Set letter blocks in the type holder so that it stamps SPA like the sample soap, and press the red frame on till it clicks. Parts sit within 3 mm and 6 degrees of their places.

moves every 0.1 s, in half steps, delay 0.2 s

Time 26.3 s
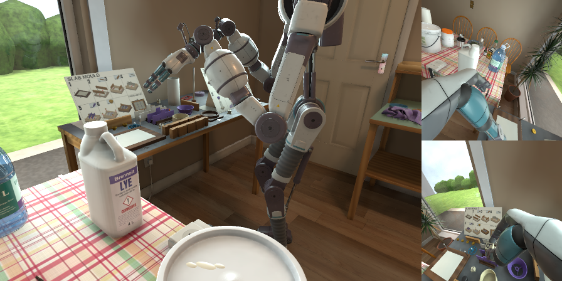C523 R466546641459573446418497558005t521540653i524575655m509556578e589588684 L438558533431567528521482596119t521514652i530370654m506370654e552594498

B509537500
B509536500
B509535500
B509535500
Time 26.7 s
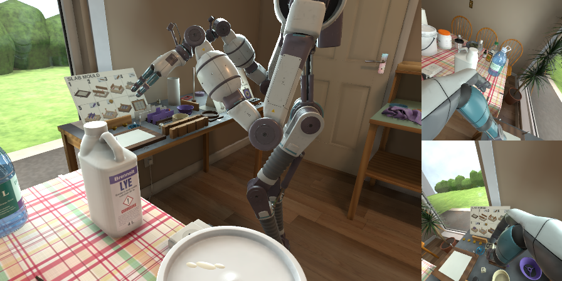C523 R458546626459573446418497558005t521540653i524575655m509556578e582588669 L431558518431567527521482596119t521514652i530370654m506370654e544594482

B509534500
B508533500
B508532500
B508531500
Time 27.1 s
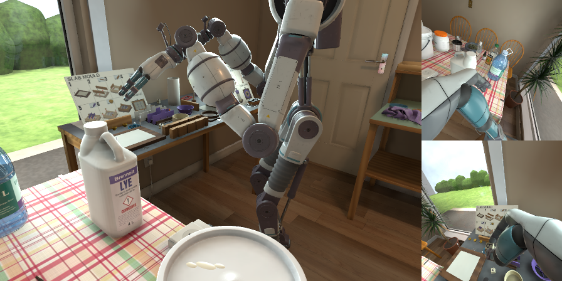C523 R452546612459573446418497558005t521540653i524575655m509556578e575588655 L424558503431567528521482596119t521514652i530370654m506370654e537594468

B508530500
B507529500
B507527500
B507526500
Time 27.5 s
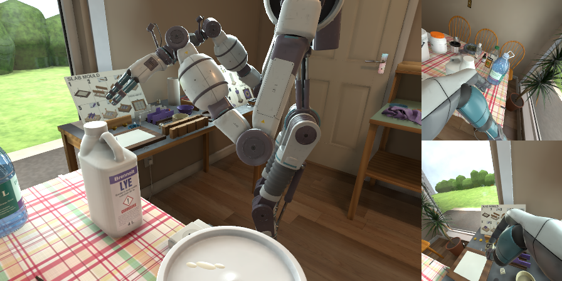C523 R445546599459573446418497558005t521540653i524575655m509556578e569588642 L418558491431567528521482596119t521514652i530370654m506370654e531594456

B506525500
B506524500
B506522500
B505521500
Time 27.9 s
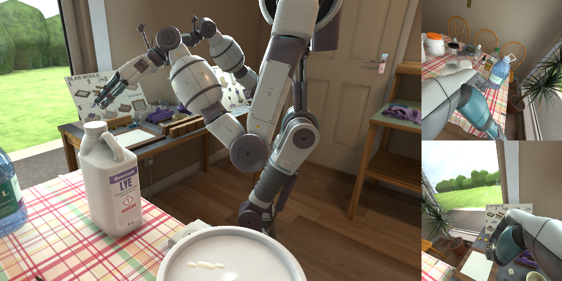C523 R440546588459573446418497558005t521540653i524575655m509556578e563588631 L412558480431567528521482596119t521514652i530370654m506370654e526594445

B505520500
B505518500
B504516500
B503515500
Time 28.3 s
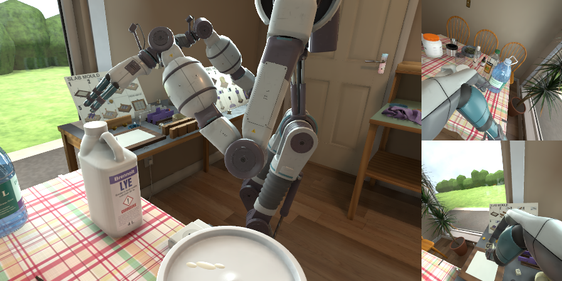C523 R436546580459573446418497558005t521540653i524575655m509556578e559588623 L409558472431567528521482596119t521514652i530370654m506370654e521594436

B503514500
B503512500
B503511500
B503509500
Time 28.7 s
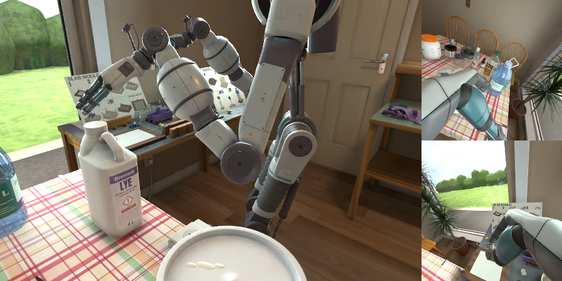C523 R433546573459573446418497558005t521540653i524575655m509556578e556588616 L405558465431567528521482596119t521514652i530370654m506370654e518594430

B502507500
R500500502 B501506500
B501504500
B501503500
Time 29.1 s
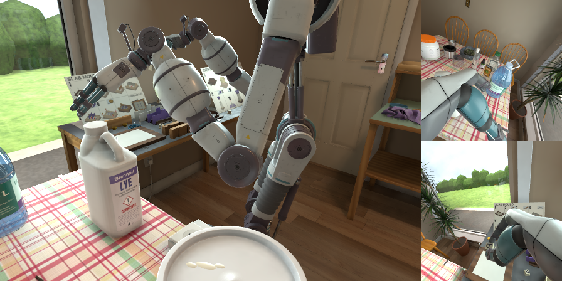C523 R431546569459573446418497558005t521540653i524575655m509556578e554588613 L403558461431567528521482596119t521514652i530370654m506370654e516594426

hold
hold
hold
hold
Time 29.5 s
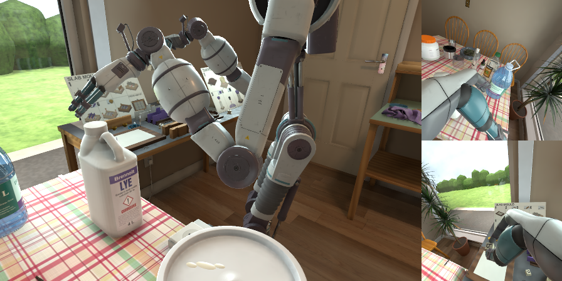C523 R430546568459573446418497558005t521540653i524575655m509556578e554588611 L403558460431567528521482596119t521514652i530370654m506370654e516594425

Rt502507498
hold
hold
E492500
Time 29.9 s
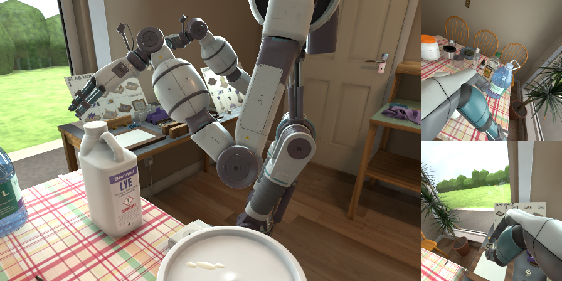C523 R430546569459573446418497558005t521540653i524575655m509556578e554588611 L403558460431567527521482596119t521514652i530370654m506370654e516594425

E470500
E438500
E405500
E381500
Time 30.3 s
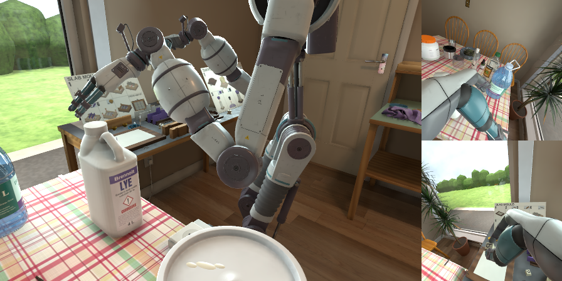C523 R430546568459573446418497558005t522540653i524575655m509556578e554588611 L403558460431567527521482596119t521514652i530370654m506370654e516594425

E370500
E376500
E397500
E430500
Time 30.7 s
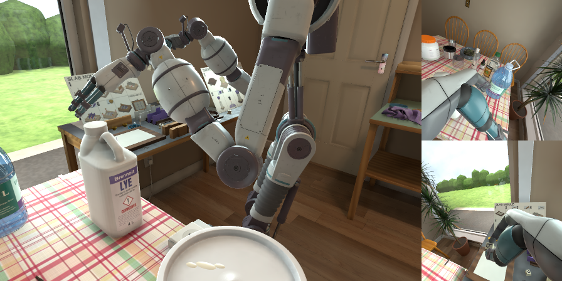C523 R430546568459573446418497558005t522540653i524575655m509556578e554588611 L403558460431567527521482596119t521514652i530370654m506370654e516594425

hold
hold
hold
hold
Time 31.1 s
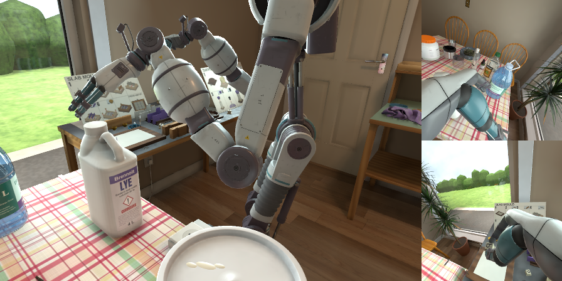C523 R430546568459573446418497558005t522540653i524575655m509556578e554588611 L403558460431567527521482596119t521514652i530370654m506370654e516594425

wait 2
R501500503
R503506514
R508514529498502499500
R516524550496506500500
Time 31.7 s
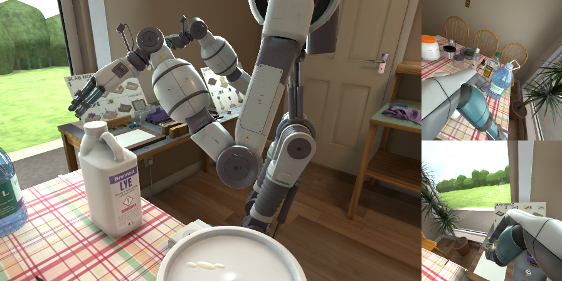C523 R430546569459573446418497558005t522540653i524575655m509556578e554587611 L403558460431567527521482596119t521514652i530370654m506370654e516594425

R524532567496508500500
R534538578494510499500
R543540583496514500500
R550542583496516500500
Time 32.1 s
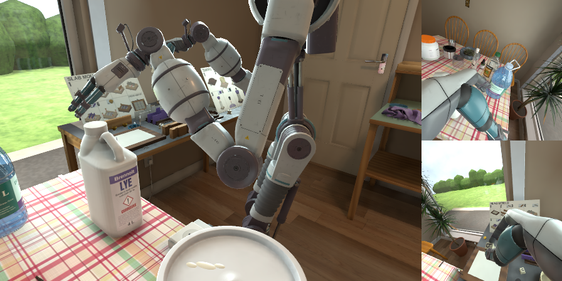C523 R433551579458572445420499560005t522540653i524575655m509556578e564587614 L403558460431567528521482596119t521514652i530370654m506370654e516594425

R554540580496518500500
R557540578497520501500
R561538576497520501500
R562538574497522501500
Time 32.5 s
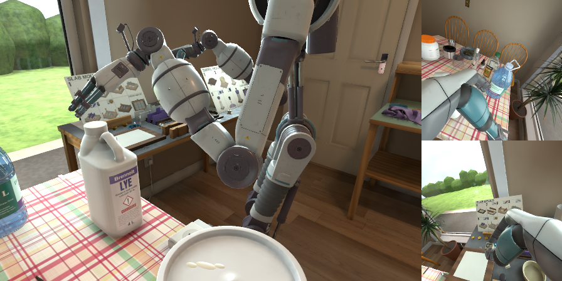C523 R443560597452570448428502569005t522540653i524575655m509556578e585587613 L403558460431567528521482596119t521514652i530370654m506370654e516594425

R566536572499524502500
R568536568499524502500
R570534569497524501500
R571534568498526499500
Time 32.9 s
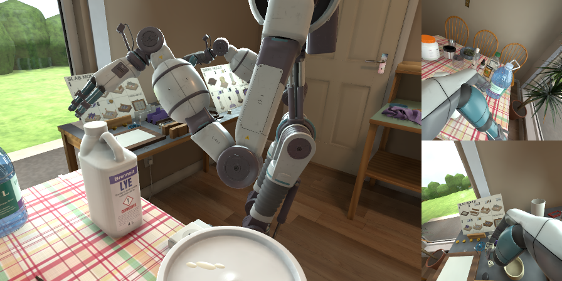C523 R457568614443569454440503580005t522540653i524575655m509556578e605586604 L403558460431567528521482596119t521514652i530370654m506370654e516594425

R574534567498528499500
R575532565498528499500
R576532564498528499500
R575530561499530497500
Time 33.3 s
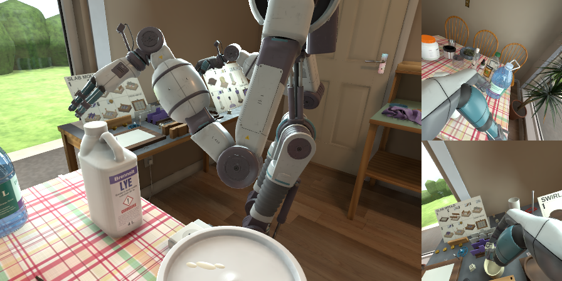C523 R472575630436568465456505590005t522540653i524575655m509556578e620585592 L403558460431567528521482596119t521514652i530370654m506370654e516594425

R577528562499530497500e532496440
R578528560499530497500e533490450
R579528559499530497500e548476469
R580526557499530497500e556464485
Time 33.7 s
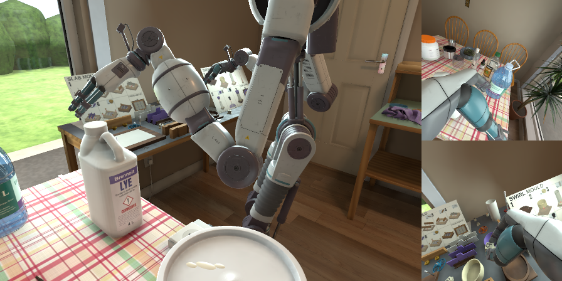C523 R489582645430568478476506597005t522540653i524575655m509556578e629583579 L403558460431567528521482596119t521514652i530370654m506370654e516594425

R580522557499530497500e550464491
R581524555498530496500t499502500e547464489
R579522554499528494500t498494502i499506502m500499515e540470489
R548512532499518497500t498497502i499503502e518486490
